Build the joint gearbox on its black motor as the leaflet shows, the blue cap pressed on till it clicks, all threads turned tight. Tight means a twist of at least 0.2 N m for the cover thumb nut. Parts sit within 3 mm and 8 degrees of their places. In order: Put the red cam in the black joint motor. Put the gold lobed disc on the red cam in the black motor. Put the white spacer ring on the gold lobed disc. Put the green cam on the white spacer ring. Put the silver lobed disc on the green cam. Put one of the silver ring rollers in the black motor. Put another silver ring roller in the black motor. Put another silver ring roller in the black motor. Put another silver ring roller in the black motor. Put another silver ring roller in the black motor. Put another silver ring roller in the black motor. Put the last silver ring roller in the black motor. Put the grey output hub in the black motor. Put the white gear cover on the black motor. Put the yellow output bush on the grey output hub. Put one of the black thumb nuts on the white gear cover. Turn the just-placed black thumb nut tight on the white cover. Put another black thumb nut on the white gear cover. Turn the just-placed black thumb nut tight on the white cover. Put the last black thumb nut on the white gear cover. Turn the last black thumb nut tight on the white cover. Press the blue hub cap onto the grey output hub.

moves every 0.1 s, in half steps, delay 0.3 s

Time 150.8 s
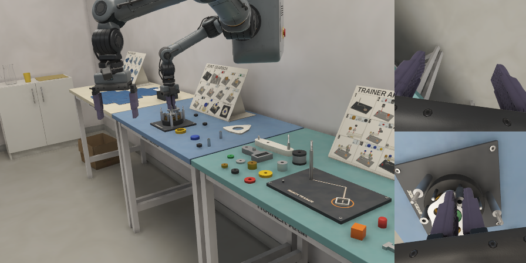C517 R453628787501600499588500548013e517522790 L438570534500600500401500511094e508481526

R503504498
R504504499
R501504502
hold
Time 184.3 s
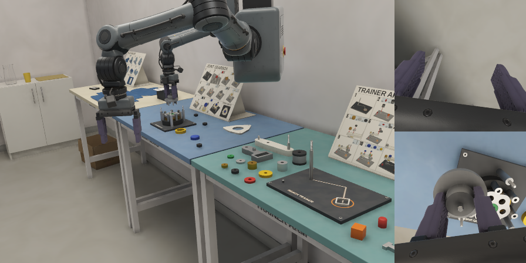C517 R453615796500600501584500445038e523522794 L438588534500600500401500511094e509499526

R501528460
R499536484500498500500
R501524497
hold
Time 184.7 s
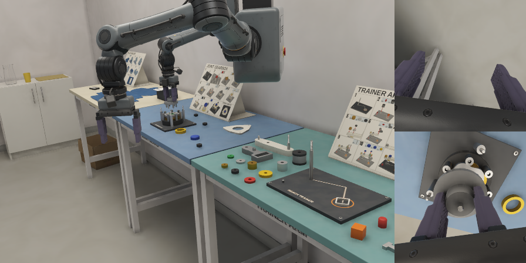C517 R454614779500600501587500451038e522522793 L438588534500600500401500511094e509499526

hold
hold
R498506501
R498512501
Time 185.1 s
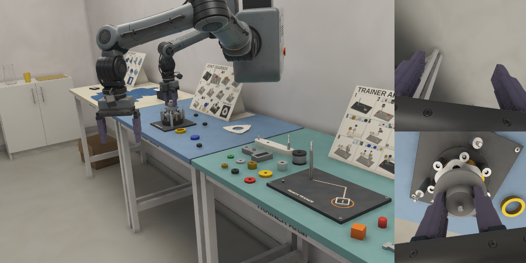C517 R455620775500600500588500452038e520524793 L438588534500600500401500511094e509499526

R498512501
R498510501
R500510500
R500510500
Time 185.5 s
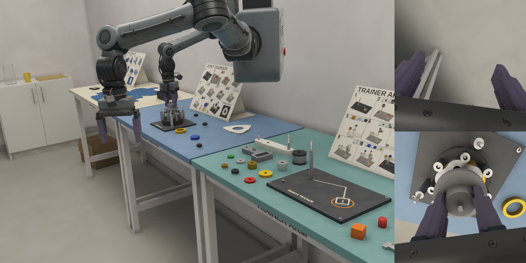C517 R454622775500600500588500452038e520525793 L438588534500600500401500511094e509499526

R500510500
R500510500
R500506500
hold
